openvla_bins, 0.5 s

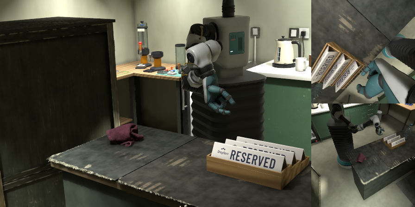R 263 12 1562, 74 53 -42, -26 80 54, 16, tips 15 25 124, 15 68 125, 7 44 74, -10 40 66, -21 39 60. Base. Camera 600, -5 -96 -26

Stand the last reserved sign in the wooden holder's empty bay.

128 128 128 128 129 128 42 128 128 128 128 128 128 128 128 128 128 128 128 128 128 128 128 128 128
